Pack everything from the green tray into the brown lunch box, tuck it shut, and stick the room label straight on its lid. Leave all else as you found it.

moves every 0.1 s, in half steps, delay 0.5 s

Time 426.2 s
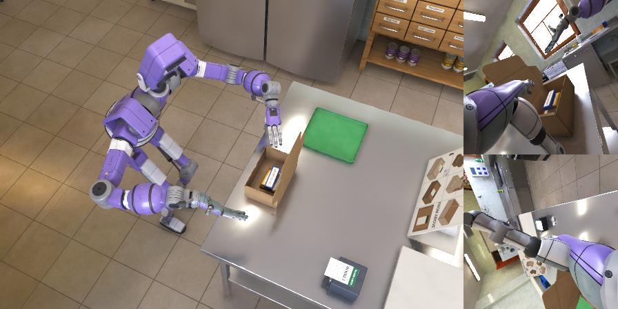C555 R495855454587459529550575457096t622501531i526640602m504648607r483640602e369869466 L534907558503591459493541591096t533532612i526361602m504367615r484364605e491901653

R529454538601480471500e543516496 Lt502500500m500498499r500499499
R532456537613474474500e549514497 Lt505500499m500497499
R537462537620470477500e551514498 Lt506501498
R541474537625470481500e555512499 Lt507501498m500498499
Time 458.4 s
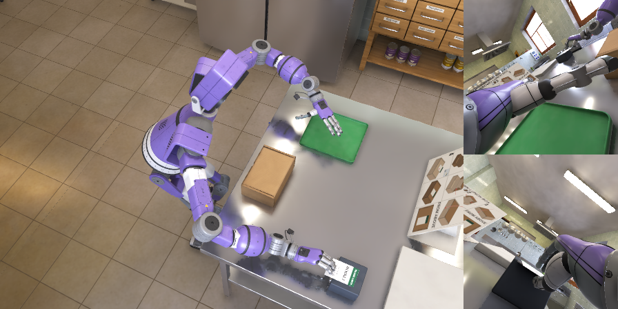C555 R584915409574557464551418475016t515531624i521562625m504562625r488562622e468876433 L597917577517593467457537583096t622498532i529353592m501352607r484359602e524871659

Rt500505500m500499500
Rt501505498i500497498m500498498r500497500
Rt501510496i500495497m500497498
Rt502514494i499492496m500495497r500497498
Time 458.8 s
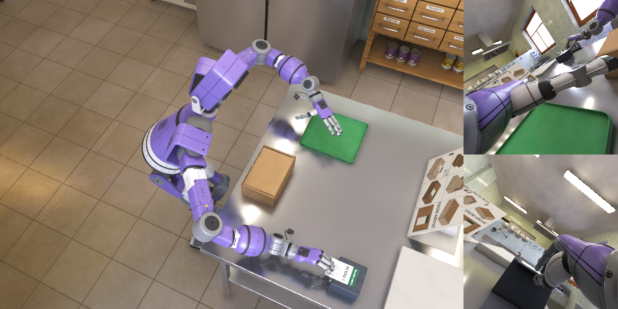C555 R584915409574557464551418475004t515536624i521556626m504556626r488554621e468876433 L597917577517593467457537583096t622498532i529353592m501352607r484359602e524871659

Rm500496498r501496498
R500502500
R501498498t501511496m500495498
R503490497500498500500i500492497
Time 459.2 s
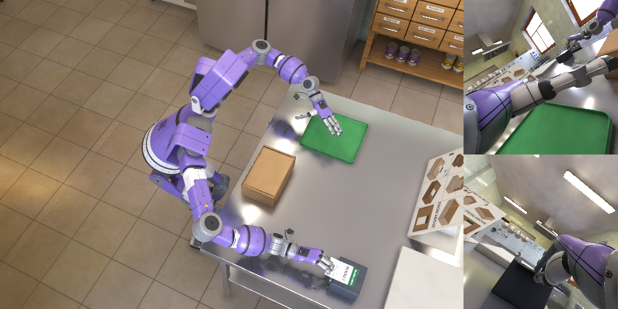C555 R584915409574557464551418475001t515537625i521553626m504554626r487551622e468876433 L597917577517593467457537583096t622498532i529353592m501352607r484359602e524871659

R506482496
R509470495
R511460494
R515454491
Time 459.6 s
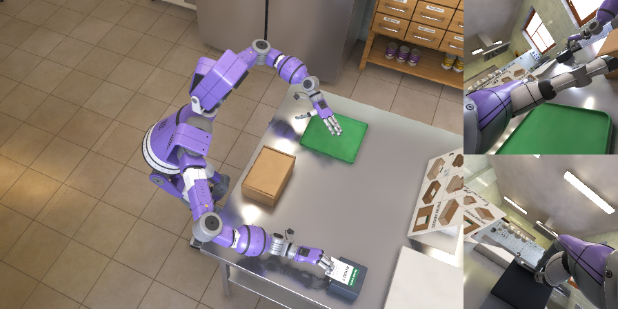C555 R584914409574557464551418475000t515540623i520553625m504553625r487551622e468875433 L597917577517593467457537583096t622498532i529353592m501352607r484359602e524871659

R519452491
R519454491
R519458491e511482500
R519464491e513482501
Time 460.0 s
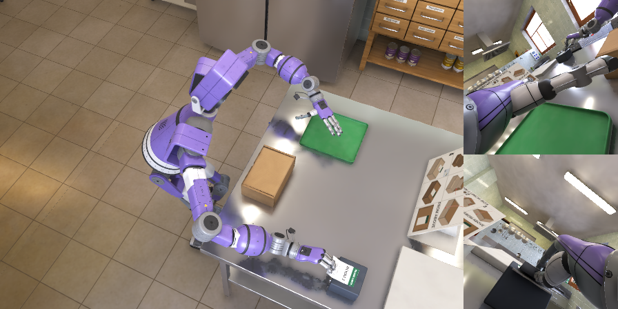C555 R585909408574557464551418476000t515541623i521551625m504552625r488548621e468874433 L597917577517593467457537583096t622498532i529353592m501352607r484359602e524871659

R519464491
R516456498
R513438510
R507442540500498500500
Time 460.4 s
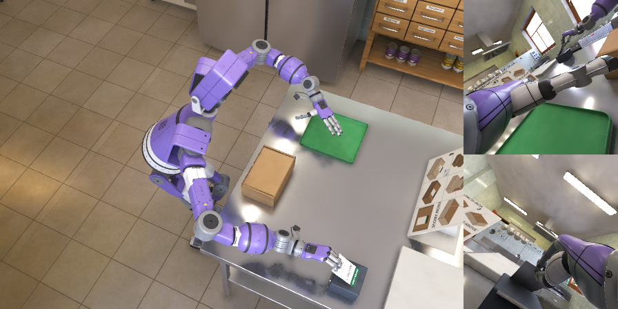C555 R589900406574557464551418475000t515541623i521552625m504552625r488547621e469872432 L597917577517593467457537583096t622498532i529353592m501352607r484359602e524871659

R502464577500496500500
R500486604500494500500e496488498
R501496611500494500500e508490501
R501498611500492500500
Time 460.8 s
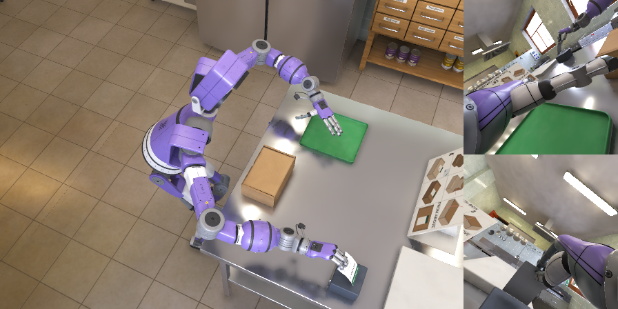C555 R593891405574557465551418475000t515541623i521552625m504552625r488547621e471868433 L597917577517593467457537583096t622498532i529353592m501352607r484359602e524871659

R501500611500492500500
R498498612500492500500
R500498608500494500500
R500498593500494500500e532498511
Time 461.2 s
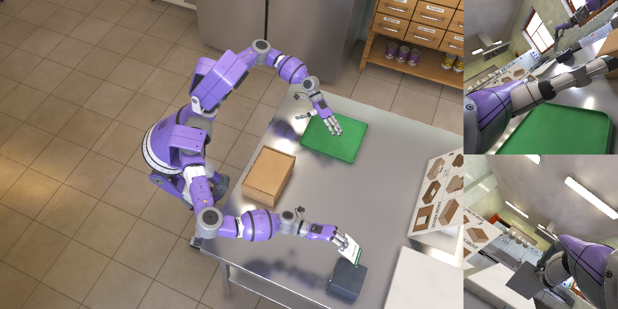C555 R593884422575557467552418477000t515541623i521552625m504552625r488547621e471865432 L597917577517593467457537583096t622498532i529353592m501352607r484359602e524871659

R500498572
R500498541500498500500
R501502518
hold
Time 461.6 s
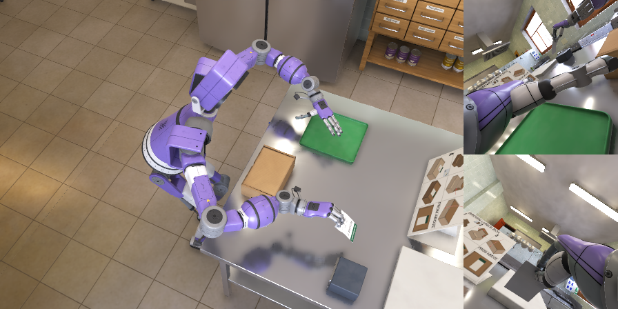C555 R593884446577557471553418480000t515541623i521552625m504552625r488547621e474865433 L597917577517593467457537583096t622498532i529353592m501352607r484359602e524871659

R500500500
hold
B497501498
B488503493
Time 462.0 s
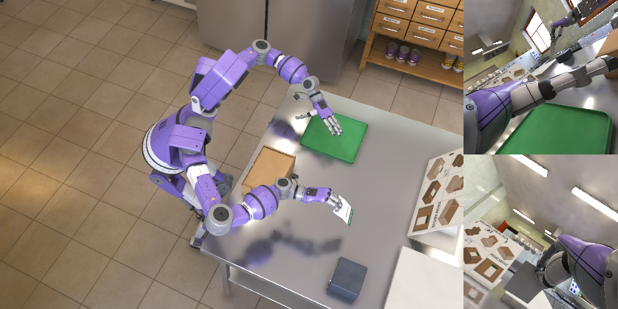C555 R593883459578557472554418481000t515541623i521552625m504552625r488547621e480865435 L597917577517593467457537583096t622498532i529353592m501352607r484359602e524871659

B475506486
B463510479
B453513474
B445516469
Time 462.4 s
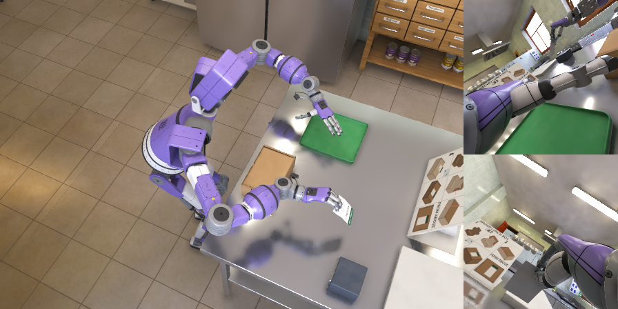C555 R593883459578557473554418481000t515541623i521552625m504552625r488547621e480865435 L597917577517593467457537583096t622498532i529353592m501352607r484359602e524871659

B440517466
B436518464
B439517465
B443516467
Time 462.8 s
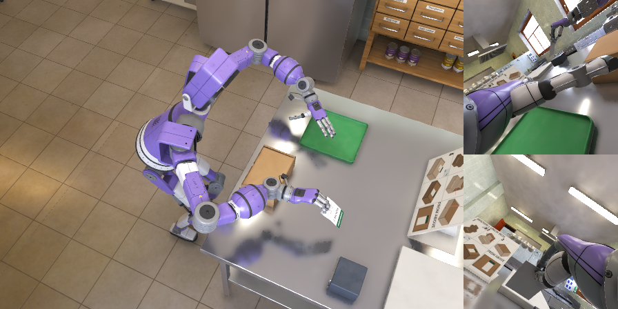C555 R578884458576557469553418479000t515541623i521552625m504552625r488547621e467865438 L587917575515593467461537585096t622498532i529353592m501352607r484359602e519871660

B449514471
B458511476
Rt500509497i499492497 B469509482
B481505489
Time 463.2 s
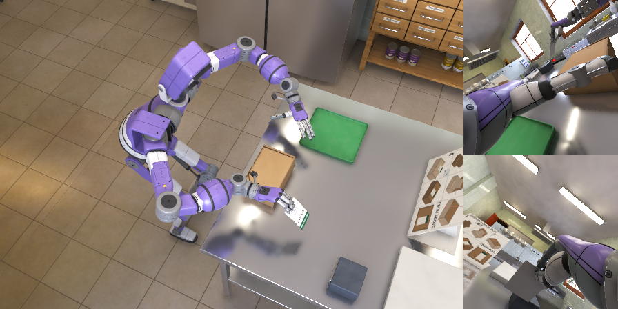C555 R543883458573557461550418474000t515541623i521552625m504552625r488547621e432865449 L564916573512593465470537588096t622498532i529353592m501352607r484359602e506871665

hold
hold
hold
hold
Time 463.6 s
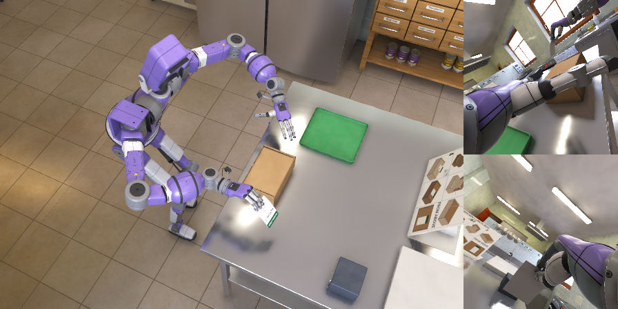C555 R515883461570557456548418470000t515541623i521552625m504552625r488547621e403865461 L546916574509593464477537590096t622498532i529353592m501352607r484359602e495871670

hold
hold
hold
R508500527500498500500
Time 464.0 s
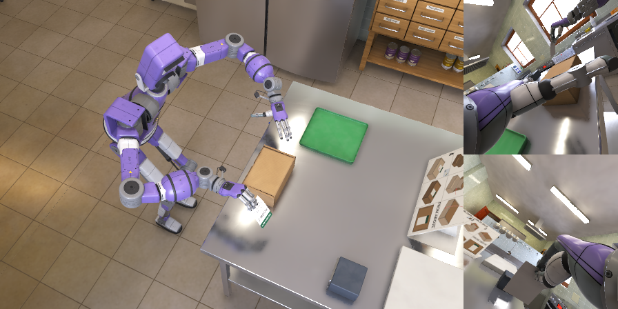C555 R512883461569557455547418469000t515540623i521551625m504552625r488547621e396865464 L544917574509593464478537590096t622498532i529353592m501352607r484359602e492871671

R514498560500496500500
R522498587500494500500
R524498597500494500500e557502513
R527500607500494500500e567500517
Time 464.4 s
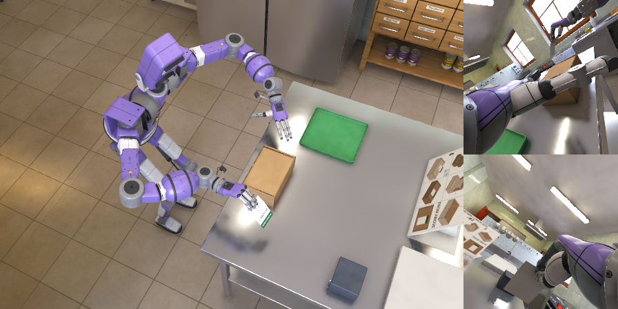C555 R512883461569557455547418469000t515540623i521551625m504552625r488547621e397865464 L544917574509593464478537590096t622498532i529353592m501352607r484359602e492871671

R526498604500494500500e571504523
R527498607499494502500e572508526
R526498604499494502500e572506530
R526500604502494501500e573506537
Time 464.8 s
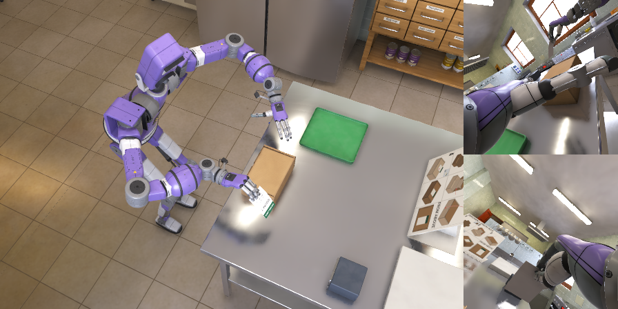C555 R515883474570557457548418470000t515540623i521551625m504552625r488547621e402866465 L544917574509593464478537590096t622498532i529353592m501352607r484359602e492871671

R524504599502494501500e570510540
R519522573500494500500e551518534
R510538543e529522523
R504526517
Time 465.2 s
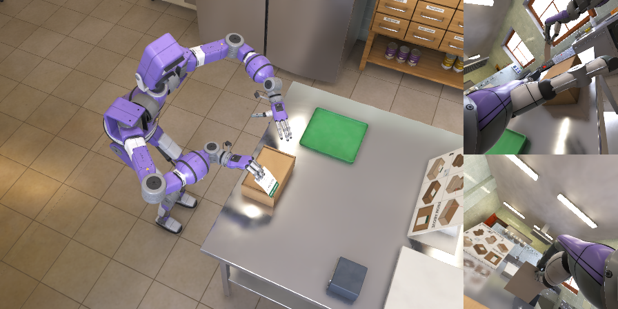C555 R520883497572557460550418473000t515540623i521551625m504552625r488547621e416867470 L544917574509593464478537590096t622498532i529353592m501352607r484359602e492871671

R500510504
hold
hold
hold
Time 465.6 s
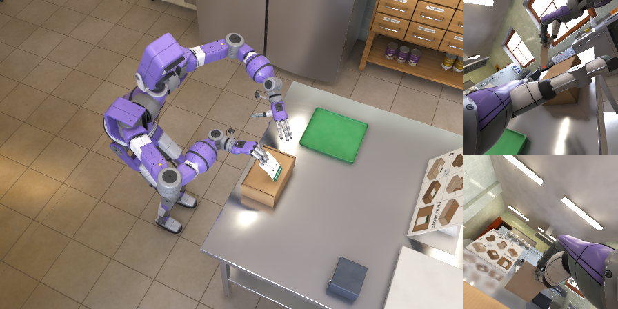C555 R525886515573557463551418474000t515540623i521551625m504552625r488547621e430870478 L544917574509593464478537590096t622498532i529353592m501352607r484359602e492871671

hold
R501500498
R503500497
hold
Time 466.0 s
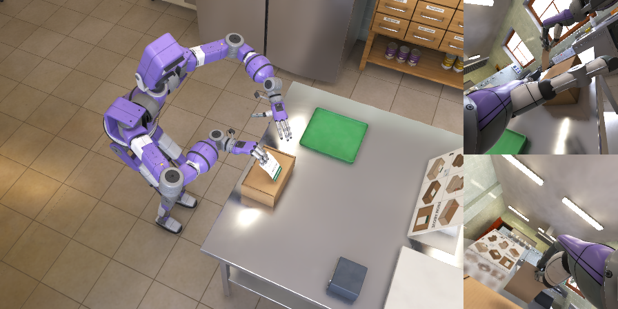C555 R525888516573557463551418474000t515540623i521551625m504552625r488547621e432871479 L544917574509593464478537590096t622498532i529353592m501352607r484359602e492871671

hold
hold
R502514501
R504528500500502500500
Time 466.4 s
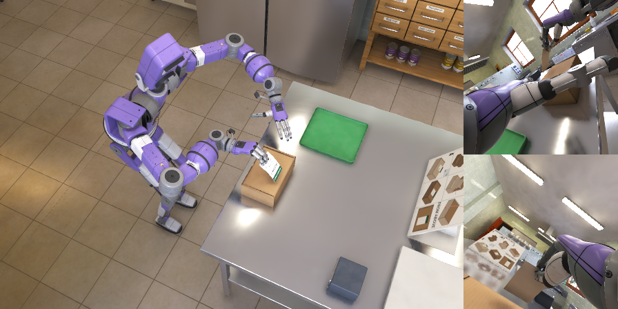C555 R525888516573557463551418474000t515540623i521551625m504552625r488547621e432871479 L544917574509593464478537590096t622498532i529353592m501352607r484359602e492871671

R502532501
R494530504
R487530505
R484528508 L498500495500502500500
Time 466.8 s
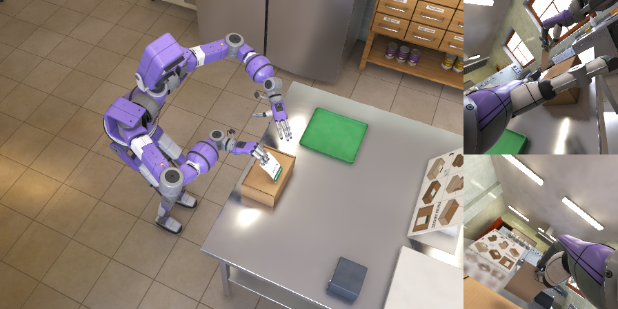C555 R525888516573557463551418474000t515540623i521551625m504552625r488547621e432871479 L544917574509593464478537590096t622498532i529353592m501352607r484359602e492871671

R483530510e499512502 L494500467500508500500
R483530510e499510502 L490500435500516500500
R484534508 L485500407500522500500
R484534506 L481502395500524500500
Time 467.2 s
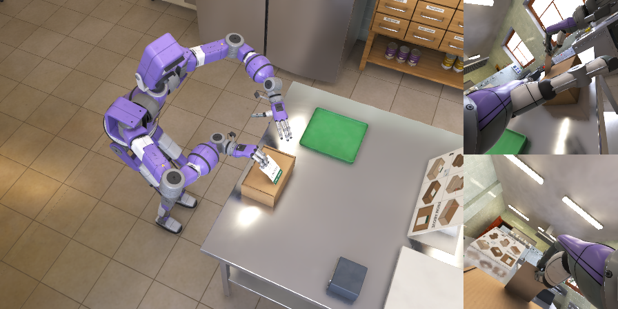C555 R525895516573557463551418474000t515540623i521551625m504552625r488547621e432875480 L544917574509593464478537590096t622498532i529353592m501352607r484359602e492871671

R487532505 L480504387500526500500
R491524505 L482502388501528498500e528512392
R497514503 L482510397501526498500e521508394
L484518413500520500500
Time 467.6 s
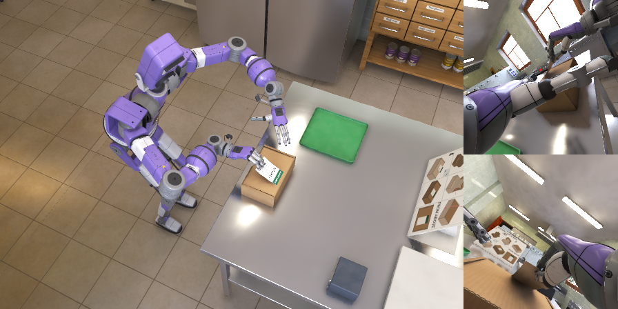C555 R521901518573557463551418474000t515540623i521551625m504552625r488547621e431878481 L542916564506593463486537592096t622499532i529353592m501352607r484359602e495872666

L489532448500512500500
L497540477
L502542496
L500540500
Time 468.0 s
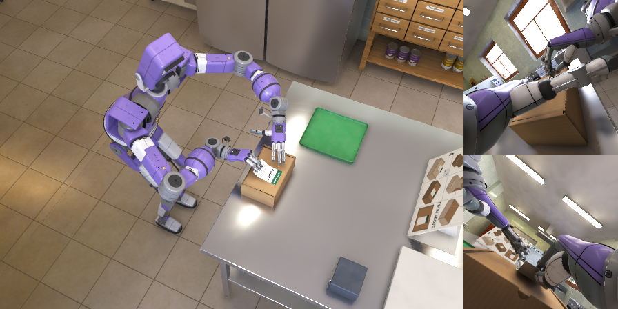C555 R519907519573557463551418474000t514540623i521551625m504552625r488547621e430883482 L538917541498593463504537593096t622499532i529353592m501352607r484359602e502876645

L499526502
L499518502m499504504r500503503
Lr500504505
Lm500505506
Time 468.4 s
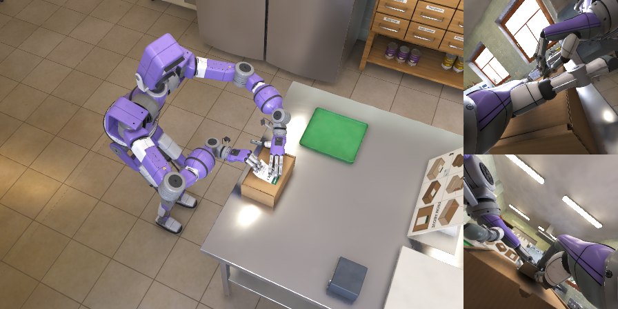C555 R519907519573557463551418474000t514540623i521551625m504552625r488547621e431883482 L537924531495593464511536592096t622499532i529353592m501352607r484359602e503880631

Rt500507498i499494497m501497499
Rt500502499i500498499m500499499
Rt500499500i500501500m500501500r500501500 Lr499504505
Ri500501500r500502500
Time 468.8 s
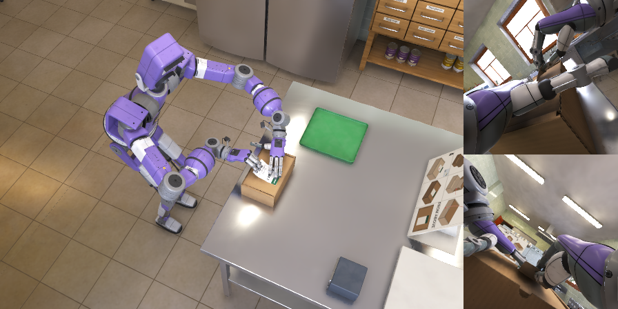C555 R519907519573557463551418474000t514540623i521551625m504552625r488547621e430883482 L537927531496592462511539592096t622499532i529353592m501348602r484356598e502883630

Rt500498500i500502500m500502500r500503500
Rt500497500i500503500m500503500r500503500 Lr500504504
Rt500493500i500508500m500508500r500507500
Rt501491500i500508500m500508500r500509500 Lm500505505
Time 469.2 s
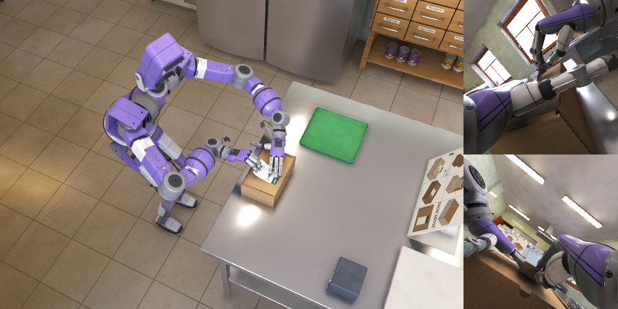C555 R519907519573557463551418474000t514540623i521552625m504552625r488547621e430883482 L537927531496592461511539591096t622499532i529353592m501348603r484356599e502884631

Rt501491501r500510501 Lm499505505r500502502
Rt501493501r499507501 Lm498505505
Rt501495501r499504501
hold
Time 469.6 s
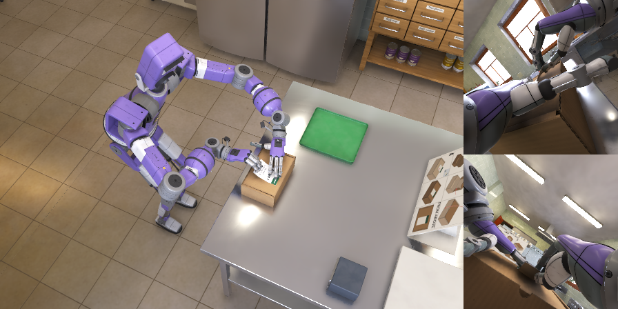C555 R519907519573557463551418474001t514538623i521554625m504554625r488550621e430883482 L537927531496592461511539591096t622499532i529353592m501348603r484357600e502884631

R498500499t501499500r500501500 Lm499505505
R497500501 Lr500501502
R495500502t500501500
R494500504t500502500
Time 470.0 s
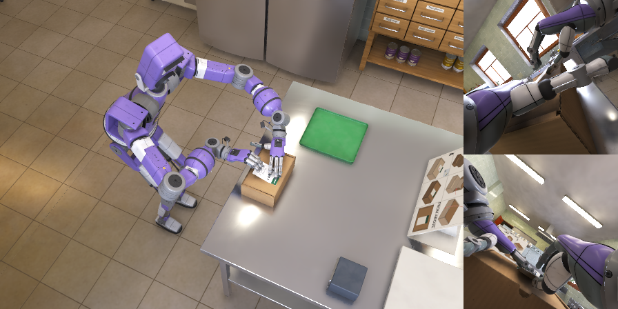C555 R519907519573557463551418474019t515528624i521562625m504562625r488561621e430883482 L537927531496592461511540591096t622499532i529353592m501349604r484357600e502884631

R491500505t499503500 Lm499504505
R491502505t499504500
R490502504t499504500
R487500505e499496497 Lr500503503
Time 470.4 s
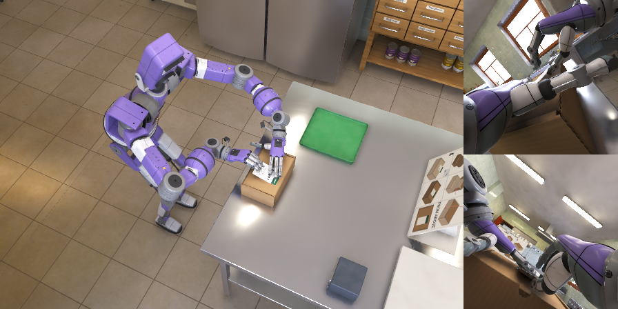C555 R519907519573557463551418474021t516526624i521562625m504562625r487563622e430883482 L537927531496592461511539591096t622499532i529353592m501348603r484357600e502884631

R484500506t500501500 Lm500506505r500502503
R490500504
hold
Lr500502502
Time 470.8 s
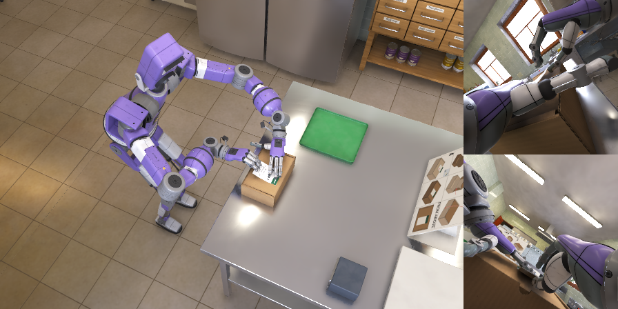C555 R517907520573557463551418474018t515529624i521562625m504562625r487563622e430884482 L537927531496592461511539591096t622499532i529353592m501347602r484355598e502884631

hold
hold
hold
R502502501
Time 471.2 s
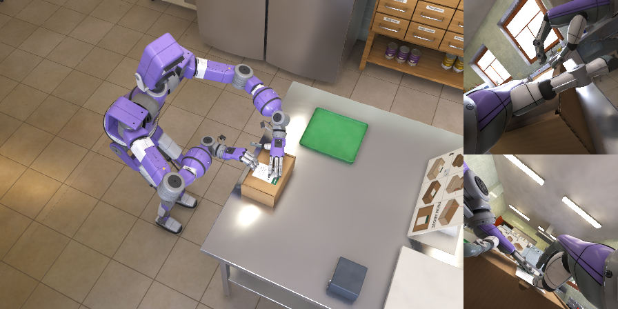C555 R514907522573557463551418474016t515531624i521562625m504562625r487563621e430883481 L537927531496592461511539591096t622499532i529353592m501347602r484355598e502884631

hold
hold
Lr500502502
hold
hold
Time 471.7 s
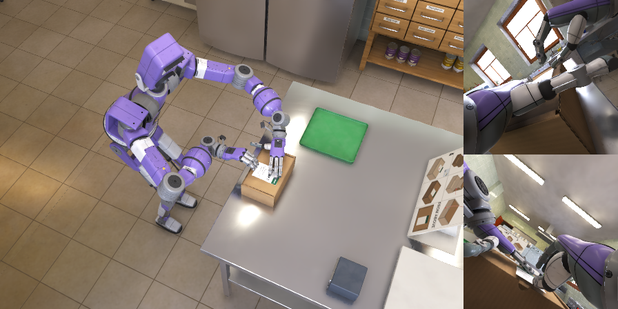C555 R514907522573557463551418474016t515531624i521562625m504562625r487563621e430883481 L537927531496592461511539591096t622499532i529353592m501347601r484355597e502884631

R486488477501494498500t500494500i500506501m500506501r500506500 L500488500
R468474452499490497500t500488500i500512501m500512501r500511500 L495468502
R453462431498486495500t500484500i500516500m500516500r500515500e409454438 L473466513m499503504
R448458422498484495500t500483500i500517500m500517500r500517500e387446438 L452482526
R444454416498482495500t500484500i500516500m500516500r500516500e365446444 L459502524
R442454415498482495500r500511500e355452459 L478520512
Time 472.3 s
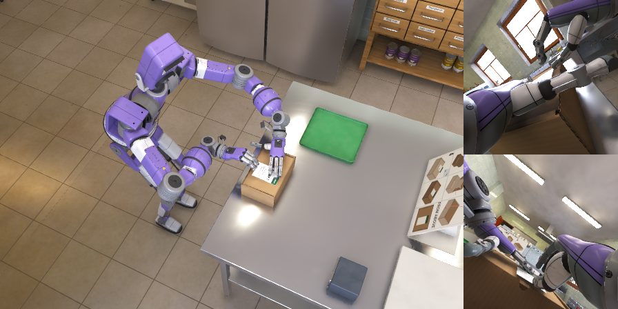C555 R514907522573557463551418474016t515531624i521562625m504562625r487563621e430884481 L537927531496592461511539592096t622499532i529353592m501347601r484355597e502883630

R444458416500482496500e355462478 L493530501
R449460420500484496500e364468493 L498528499
R457468437500486496500e394476503 L500520500m500501501
R471476455499490497500 L500508500
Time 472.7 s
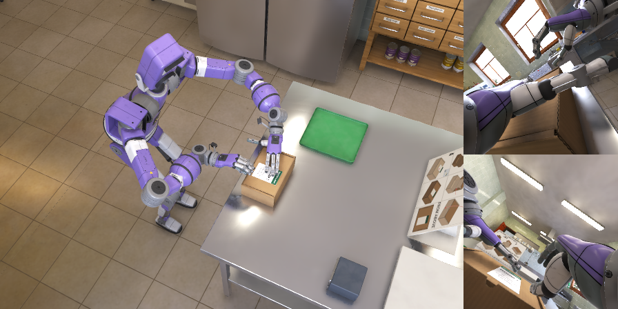C555 R506900509578555469551416480048t515515625i521578626m504579625r487579622e412875470 L532922534496593464511537592096t622499532i529353592m500351606r484357599e503879637

R486490477 L500490500
L497474501r500502501e506474507
L478472512m500503503e505470524
R502498501 L458482522e498478540
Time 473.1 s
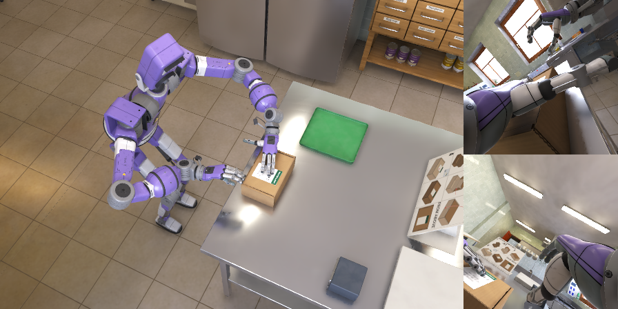C555 R494891492583551479550414487069t515505625i521589626m504589626r487589622e382867464 L529927535496593463511537592096t622499532i529353592m500348604r484356599e502882639

L464504519
L481518509
L494530504
L499528502
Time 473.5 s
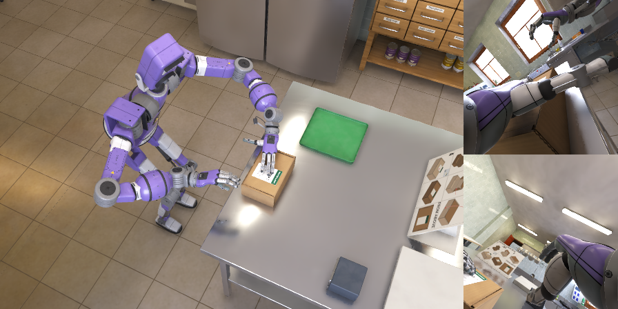C555 R490888486584551482550414490069t515504625i521589626m504589626r487589622e372865465 L528925536496593463511537592096t622499532i529353592m500351606r484357599e502880640

L500520500
L498508499m499504504r500500501
L498478499m500505505r500501502
L501446503r500502502
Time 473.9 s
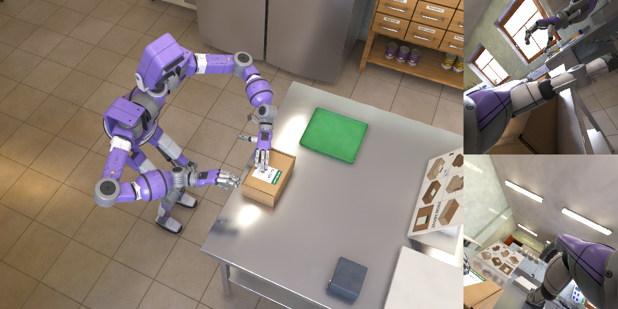C555 R490887486585550482549414490069t515504625i521589626m504589626r487589622e373865465 L522924539496593464511536592096t622499532i529353592m500352607r484358599e502878646

L510428524m500502502e503454523
L518428549
L525444575
L529464590
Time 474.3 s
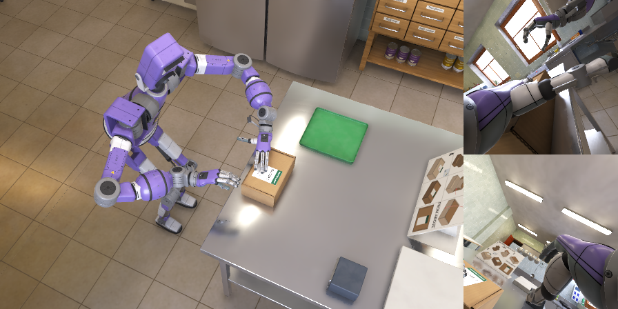C555 R490887486585550482549414490069t515504625i521589626m504589626r487589622e373865465 L522927539496593462511538592096t622499532i529353592m500348603r484357598e501881646

L530476593
L532476589e476488557
L524480573e482486542
L517486553e486490529
